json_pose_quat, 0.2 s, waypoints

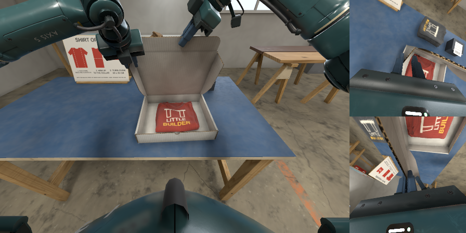R 564 -26 352, 34 56 -75, -89 -6 -45, 3. L 549 157 285, 68 12 -72, 25 -97 8, 22. Base. Head 0 42. Camera 113 0 424, 74 0 -67, 0 -100 0
{"right": {"position": [0.564, -0.026, 0.352], "rotation": [0.347, -0.728, 0.590, 0.050], "gripper": 0.003}, "left": {"position": [0.549, 0.157, 0.285], "rotation": [0.010, -0.919, -0.131, -0.372], "gripper": 0.022}, "base": [0.000, 0.000, 0.000], "head": [0.001, 0.733]}

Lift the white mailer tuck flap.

{"right": {"position": [0.564, -0.025, 0.351], "rotation": [0.344, -0.729, 0.589, 0.050]}, "left": {"position": [0.547, 0.163, 0.287], "rotation": [0.016, -0.925, -0.058, -0.376], "gripper": 0.024}}
